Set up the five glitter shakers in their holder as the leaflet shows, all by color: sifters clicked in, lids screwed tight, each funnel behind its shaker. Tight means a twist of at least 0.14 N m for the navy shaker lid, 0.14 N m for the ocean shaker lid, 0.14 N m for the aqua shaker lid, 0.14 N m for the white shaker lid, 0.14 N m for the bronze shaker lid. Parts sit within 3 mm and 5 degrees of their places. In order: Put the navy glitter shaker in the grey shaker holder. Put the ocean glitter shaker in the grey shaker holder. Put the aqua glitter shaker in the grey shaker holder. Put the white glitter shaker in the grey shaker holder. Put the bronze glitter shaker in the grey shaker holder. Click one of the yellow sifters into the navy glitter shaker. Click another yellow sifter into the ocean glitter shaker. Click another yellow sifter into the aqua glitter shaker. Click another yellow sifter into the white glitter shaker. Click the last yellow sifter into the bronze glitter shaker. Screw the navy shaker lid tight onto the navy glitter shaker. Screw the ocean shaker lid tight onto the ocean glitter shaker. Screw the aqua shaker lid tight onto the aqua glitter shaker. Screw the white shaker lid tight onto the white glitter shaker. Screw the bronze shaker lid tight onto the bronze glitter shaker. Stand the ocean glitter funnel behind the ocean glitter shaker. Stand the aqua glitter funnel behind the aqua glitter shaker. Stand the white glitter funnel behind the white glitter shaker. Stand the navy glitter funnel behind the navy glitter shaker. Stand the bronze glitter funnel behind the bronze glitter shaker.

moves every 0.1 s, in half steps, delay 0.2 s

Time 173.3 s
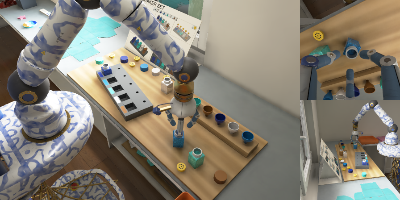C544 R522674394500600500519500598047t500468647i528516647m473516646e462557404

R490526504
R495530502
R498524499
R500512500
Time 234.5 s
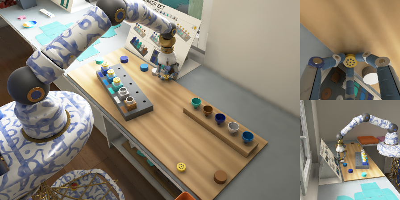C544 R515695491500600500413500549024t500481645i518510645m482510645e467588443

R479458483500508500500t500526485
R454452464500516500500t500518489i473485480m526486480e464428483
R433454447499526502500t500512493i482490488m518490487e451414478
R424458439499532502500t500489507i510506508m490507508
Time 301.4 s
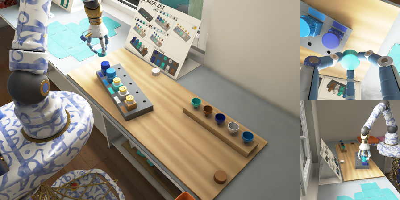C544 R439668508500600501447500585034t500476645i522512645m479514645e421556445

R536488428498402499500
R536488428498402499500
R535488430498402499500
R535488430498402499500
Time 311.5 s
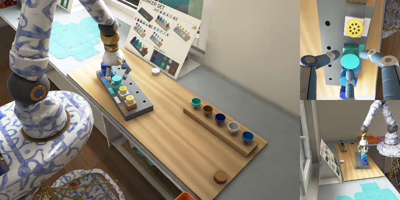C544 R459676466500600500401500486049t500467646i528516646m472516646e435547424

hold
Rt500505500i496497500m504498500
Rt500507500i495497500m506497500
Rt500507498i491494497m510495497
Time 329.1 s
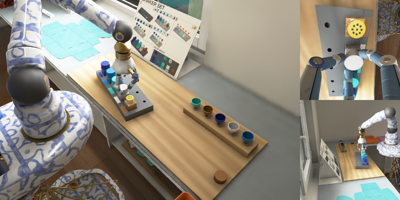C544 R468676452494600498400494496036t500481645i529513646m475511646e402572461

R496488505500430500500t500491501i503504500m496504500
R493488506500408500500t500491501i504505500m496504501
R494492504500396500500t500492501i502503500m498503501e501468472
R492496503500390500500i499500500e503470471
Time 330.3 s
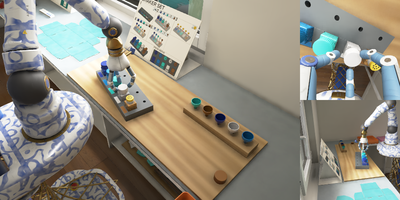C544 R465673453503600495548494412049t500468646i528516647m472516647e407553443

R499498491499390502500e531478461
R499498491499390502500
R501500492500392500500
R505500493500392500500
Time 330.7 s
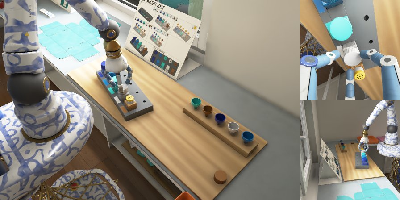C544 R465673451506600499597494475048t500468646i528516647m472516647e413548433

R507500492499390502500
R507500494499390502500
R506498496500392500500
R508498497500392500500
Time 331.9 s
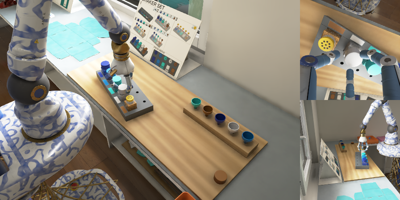C544 R468674450496600503441495581048t500468646i528516647m472516647e433545419

R501510507500400500500
R500508506500418500500
R498506504500446500500
R499504502500476500500
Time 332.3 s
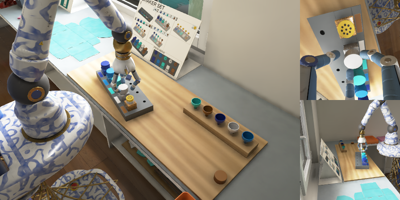C544 R469675452494600499402494517049t500468646i528516647m472516647e438546419

hold
hold
hold
Rt500505500i496497500m505497500
Rt500509500
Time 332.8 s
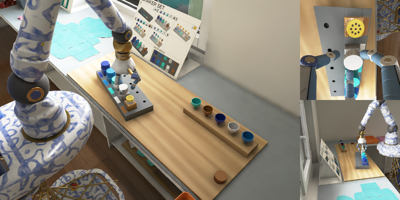C544 R468676452494600498400494499049t500468646i528516647m472516647e440547419

Rt500504500i499500500
Rt500504501i501501500m501500500
Rt500502499i494497498m506497498
Rt500512495i481489492m518490492
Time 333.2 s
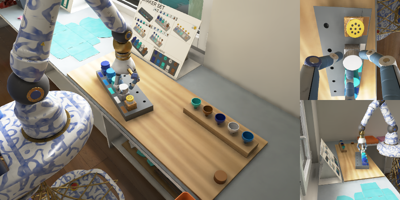C544 R468676452494600498400494499041t500474646i527515647m475514647e439547419

Rt500521489i469482483m529483483
Rt500526485i462480475m537480474
R500500500m536482475
R500504500t500524487
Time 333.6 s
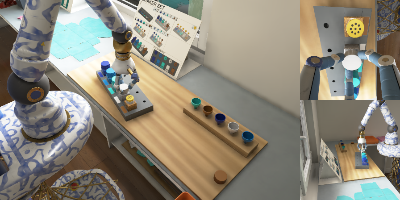C544 R468676452494600498400494500033t500479644i525512646m477511646e439547419

R500504500500514500500t500523487
R503504497500540500500
R502504494500568500500
R501502492501590498500e481498510
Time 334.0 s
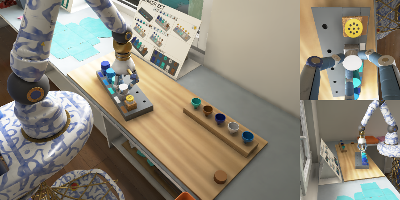C544 R468676452494600498400494507032t500480644i525512646m478511646e440547419

R501504492501602498500
R499504493500606500500
R499502493500606500500
R497504492500606500500t500522488i462482475m536483475
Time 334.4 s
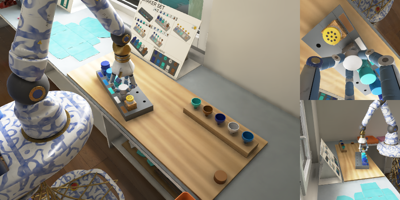C544 R468676451495600502426495567032t500480644i525512646m478511646e436547420

R496504494500606500500
R495502496500606500500
R494502498500606500500
R493504497498606499500e467502523
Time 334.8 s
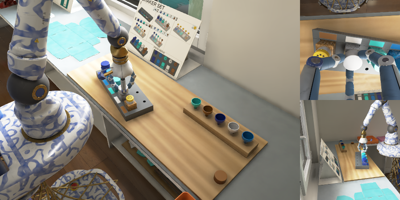C544 R467677450498600505495495600032t500481644i525512646m478512645e432546422

R492504499498604499500t500521488i461483475e465504529
R491502501501604498500e465504529
R493504501501606498500e466506529
R495504502500606500500
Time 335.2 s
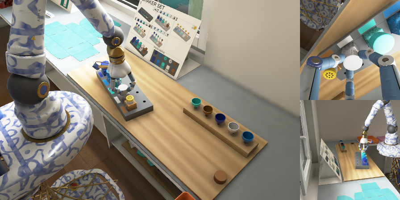C544 R466677450502600504566495575032t500481644i525512646m478512646e426546426

R494502504500606500500
R496504505500606500500
R498504506500604500500
R498504506500604500500t500521489i461484475
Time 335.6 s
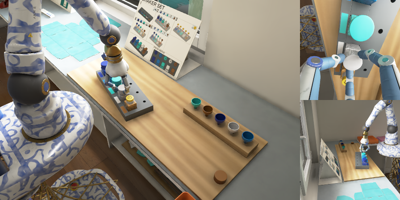C544 R465677451505600501600495507032t500481643i525512646m478512646e418547432

R500504506500606500500e458530550
R500504506500606500500
R501504507498604499500
R504504506500604500500
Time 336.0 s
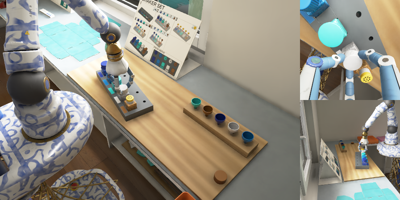C544 R465677452505600497576494435032t500481643i525513646m478512646e411552441

R504504506500606500500
R505504504500606500500t500520489m537484475
R507504503500606500500
R508504501500604500500e487542536
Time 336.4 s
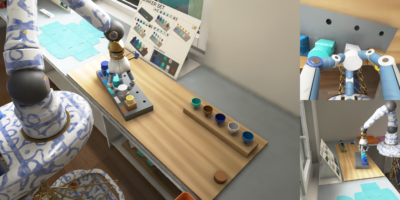C544 R466677453501600494509494401032t500481643i525513646m478511646e404560450

R506504500500600500500e489540532
R506504500501590498500
R506504500501576498500t500519490i460484474
R504504500500562500500
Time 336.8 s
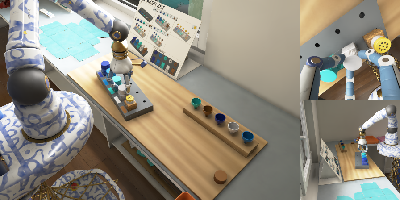C544 R467677453497600494439494421032t500481643i526512646m479513645e402568457

R505502498500550500500i457487474m534479475
R505502498500538500500
R503502499500524500500t501518491i455492474m532474475
R503502499500512500500m531472474
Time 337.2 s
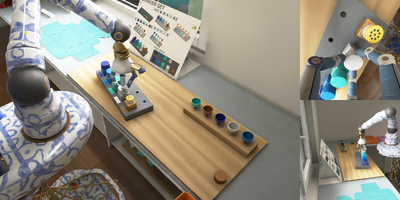C544 R468677453495600496412494452033t500482643i528508645m482518645e401571460

Rt501517491i454494473
Rt501517491m530472475
hold
Rt500509496i475491489m518486491
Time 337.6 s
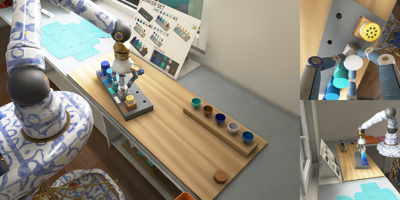C544 R468677453495600496409494459033t500482643i527509646m481517645e401572460

R502500501t500501500i500499500m501500500
Rt500499500i501500500m500501500
R502500501t500499500i501501500
R501488498503500497500t500498500i501501500m499500500
R502466496506500491500t500497500i501501500e474478483
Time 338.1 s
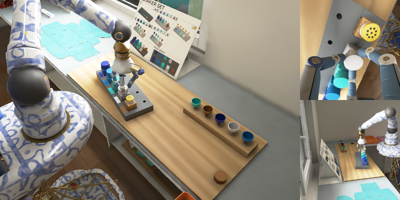C544 R468677453495600496409494459037t500480644i530510646m479519646e401572460

R514454482506490490500t500490501i504505500m494501500
R538458455504474495500t500489502i502506500m493499500
R560474434500454500500t500491502i500505500
R570492423498436499500t500495501i498503500
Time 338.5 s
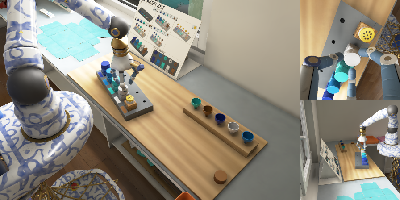C544 R470670451500600500411500454045t500474645i532512646m476519646e399568457

R571506421498424499500t500497501
R572512419498422499500m499499500
R572512419498422499500i499501500e596490466
R571512421498420499500e591496462
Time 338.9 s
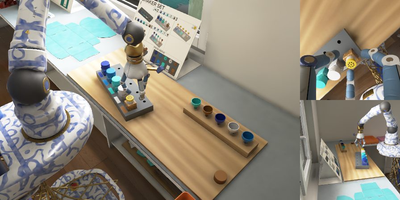C544 R485669434500600500443500418052t500466646i531517646m471518646e416561451

R569512420500420500500e590500455
R570512418501422498500e587504451
R572512419501422498500
R571512421498422499500
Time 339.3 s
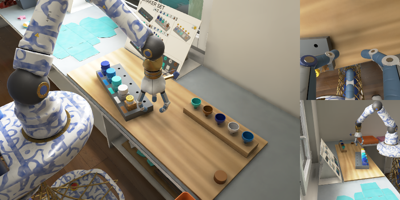C544 R500672417499600500499500400053t500466647i530518646m471517646e437560442

R571512421498422499500
R569512420501422498500
R569512420501422498500
R571512421501422498500
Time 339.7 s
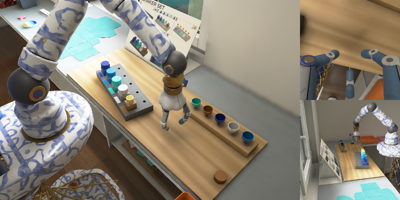C544 R516675399499600500554500416053t500466647i530518646m471517646e455563431

R571512421499422497500
R571512421499422497500e554536436
R569512420499422497500
R571514421501422498500
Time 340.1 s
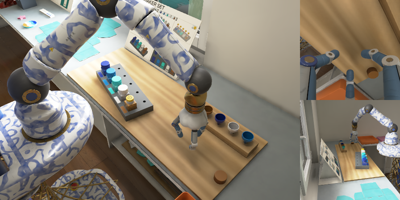C544 R531677382500600500592500460053t500466647i530518646m471517646e469568416

R569514420500426500500
R569516422499436497500
R555524438499454497500
R535534462499476497500
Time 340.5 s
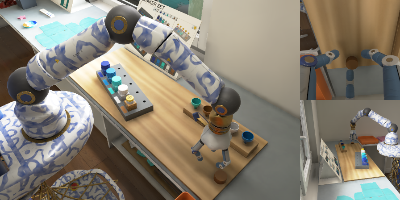C544 R546680365499600500599501515053t500466647i530518646m471517646e481579400

R518530483
R506516496501498498500
hold
hold
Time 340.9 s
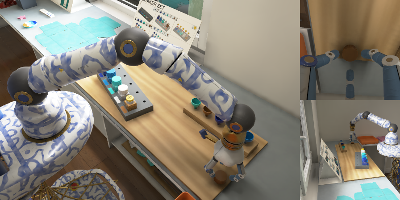C544 R553686357500600500595500531053t500466647i530518646m471517646e486589390

hold
hold
R500512500
R499526502
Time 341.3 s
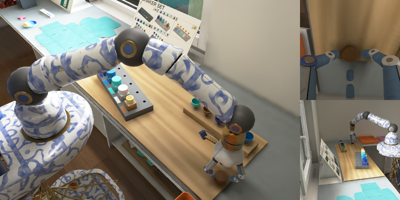C544 R552687357500600500595500531053t500466647i530518646m471517646e486589390

R499530502
R498526499
R498516499
hold
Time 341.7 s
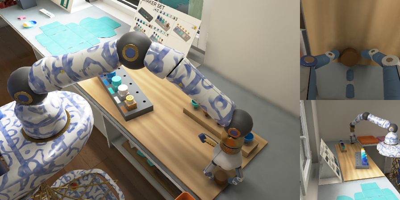C544 R552692358500600500595500531053t500466647i530518646m471517646e487592390

hold
hold
Rt500506500i496498500m504497500
Rt500511500i491495500m509495500
Rt500507500i490494500m509495500
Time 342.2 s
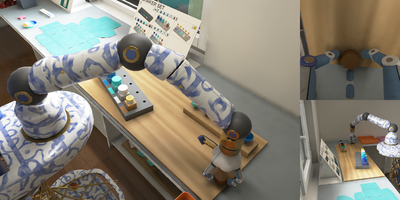C544 R552693358500600500595500531053t500466647i530518646m471517646e487593389

Rt500505500i496498500m504498500
hold
R500500500t500513495i486492493m515491493
Rt500524488i472484483m528484483
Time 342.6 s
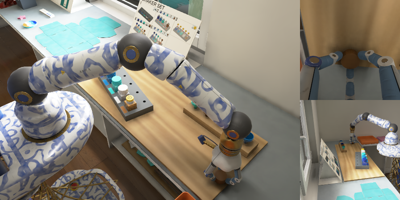C544 R552693358500600500595500531038t500474647i524514647m477514647e487593390

Rt500529484i466480477m534480476
R496490505500498500500m533480477
R488470513500494500500t500528484i466479476m534480476
R470460531498476499500e476444531
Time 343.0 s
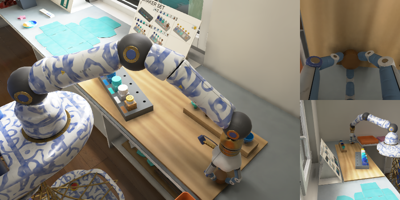C544 R552693358500600500595500531034t500477646i522514645m478513645e487593390

R446464553498446499500t500528484i466478476e464426539
R430470571499422502500e453418535
R424472575499408502500e448420526
R423474577499402502500
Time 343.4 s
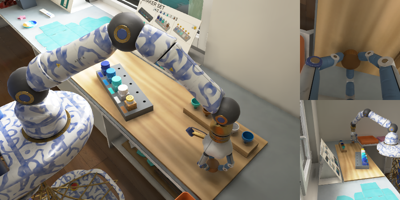C544 R544686366501600500583499556034t500477646i522514645m478513645e482581395

R423476577498400504500
R424476579498400504500
R425476577499402502500
R423476577499402502500
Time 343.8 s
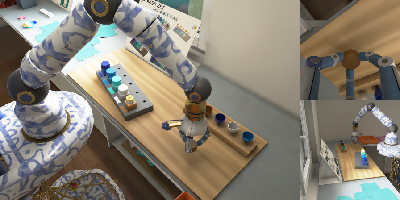C544 R528680382501600499525500597034t500477646i522514645m478513645e470565399

R423476577499400502500
R425476577499400502500
R425476577499402502500
R423476577499402502500
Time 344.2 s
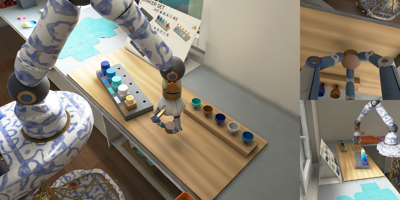C544 R511675399501600500453501588034t500477646i522514645m478513645e457553400

R423476577499402502500
R426476576499402502500
R426476576499402502500
R426478576499406502500i467477476m535481476
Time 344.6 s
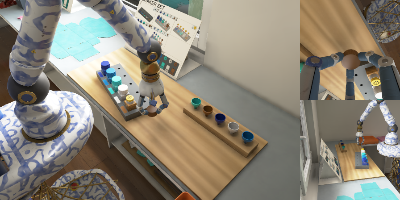C544 R495670416501600499406502533034t500477646i522514645m478513645e445546401

R426480576499414502500
R437492565501436503500
R456512545501466503500
R478518523501486503500m532481477
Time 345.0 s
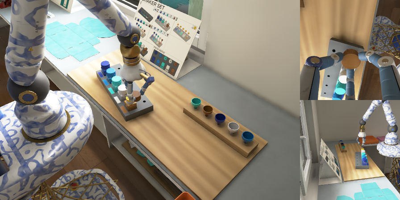C544 R479666432502600499405501468033t500477646i523514646m480513645e435542402

R492510510
hold
hold
R500500500
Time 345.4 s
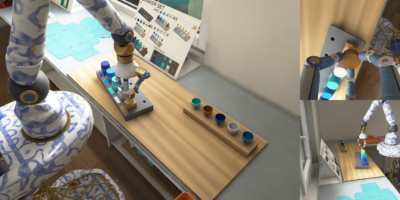C544 R475668436501600499409500458033t500477646i523514646m481513645e435542404

R499502502500498500500e499500508
R499506502500492500500
R498510504500488500500
R498512504500488500500
